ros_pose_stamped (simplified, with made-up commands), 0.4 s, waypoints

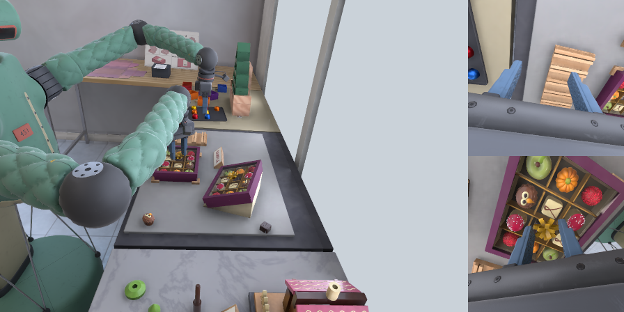R 647 -6 888, 0 0 -100, -77 -64 0, 37. L 735 284 960, 0 0 -100, -1 -100 0, 70. Base. Camera 745 -923 1428, 10 86 -50, 99 -6 9
right_pose: {position: {x: 0.6473, y: -0.0055, z: 0.8877}, orientation: {x: -0.905, y: 0.425, z: -0.002, w: 0.000}}
right_gripper: {position: 0.0366}
left_pose: {position: {x: 0.7346, y: 0.2844, z: 0.9602}, orientation: {x: -1.000, y: 0.006, z: 0.000, w: 0.000}}
left_gripper: {position: 0.0702}
base: {forward: 0.0000, left: 0.0000, turn_left: 0.000}

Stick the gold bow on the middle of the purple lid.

right_pose: {position: {x: 0.6475, y: -0.0051, z: 0.8859}, orientation: {x: -0.905, y: 0.426, z: -0.001, w: 0.000}}
right_gripper: {position: 0.0426}
left_pose: {position: {x: 0.7345, y: 0.2843, z: 0.9602}, orientation: {x: -1.000, y: 0.006, z: 0.000, w: 0.001}}
